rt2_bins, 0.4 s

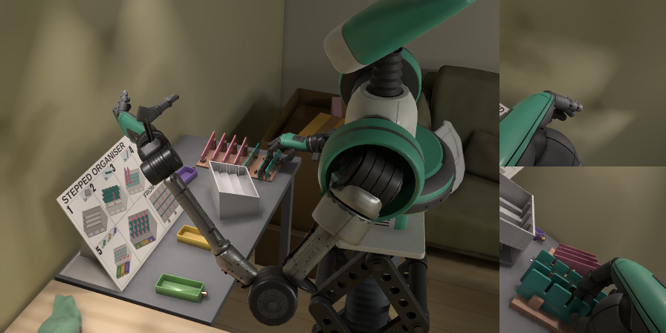R 320 -535 821, 54 -7 -84, 83 -11 54, 15, tips 15 32 124, 24 62 126, 6 61 125, -10 40 66, -22 39 60. L 500 75 1333, -4 -98 17, -99 7 13, 96, tips 15 12 123, 21 -106 124, 4 -106 125, -13 -107 122, -28 -104 102. Base. Camera 41 1158 1920, 18 -82 -55, -98 -22 1

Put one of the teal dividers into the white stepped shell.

0 128 128 128 128 128 128 246 128 133 128 128 121 128 128 123 128 128 128 128 128 128 128 128 128 128 128 128 128 0 128 128 128 128 128 128 128 128 128 128 128 128 128 128 128 128 128 128
